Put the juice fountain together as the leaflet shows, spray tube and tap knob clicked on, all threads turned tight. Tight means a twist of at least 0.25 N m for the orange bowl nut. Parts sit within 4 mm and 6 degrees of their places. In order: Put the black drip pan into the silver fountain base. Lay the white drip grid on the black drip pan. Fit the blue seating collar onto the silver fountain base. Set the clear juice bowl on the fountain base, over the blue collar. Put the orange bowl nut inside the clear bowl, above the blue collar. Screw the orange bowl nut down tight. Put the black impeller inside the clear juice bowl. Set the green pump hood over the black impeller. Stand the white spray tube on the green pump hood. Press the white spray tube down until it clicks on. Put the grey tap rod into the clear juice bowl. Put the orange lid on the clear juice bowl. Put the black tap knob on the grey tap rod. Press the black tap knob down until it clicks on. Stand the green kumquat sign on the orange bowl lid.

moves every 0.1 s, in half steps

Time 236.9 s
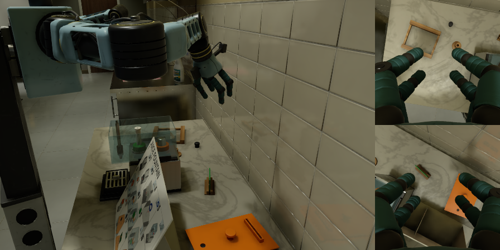C522 R522563461534590529565501424056t519463631i519536631m481534631r481466631e478516372 L451553581544588517536500407037t518526631i519474631m481474631r481526631e353520589

R519618441494502508500t500503500i500494500m500494499r500505499
R517622440494502508500t500514497i500477495m500476494r500524494
R517622440492502507500t500507499i500489498m500489498r500511498
R517622440492502507500t500499501i500504501m500505501r500495501
R518622438491504509500i500511502
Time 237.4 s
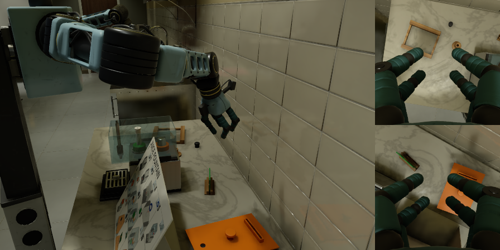C522 R526588449528593525564501423033t519473630i519522629m481522629r481478629e475519369 L451553580544588517536500407037t518526631i519474631m481474631r481526631e353520589

R518624438491504509500t500495501
R518622438491504509500
R519622441491502509500
R519622441491502509500
R519622441492502507500e525530532
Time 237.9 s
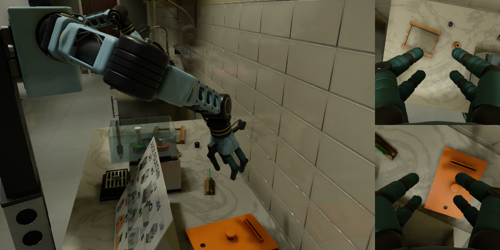C522 R530612437522596519562501422047t519468631i519531631m481532631r481468631e478524372 L451553580544588517536500407037t518526631i519474631m481474631r481526631e353520589

R517622440492504507500
R518616442493502506500
R517608446493502506500
R514586456
R509562467
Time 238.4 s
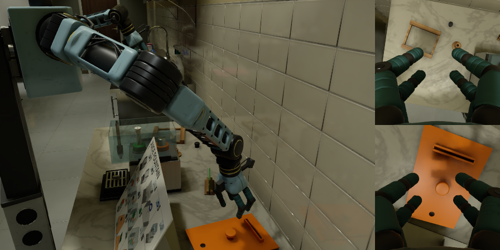C522 R534639424516598514561501421047t519468631i519531631m481532631r481468631e483532380 L451553580544588517536500407037t518526631i519474631m481474631r481526631e353520589

R505534480498502499500
hold
hold
hold
hold
hold
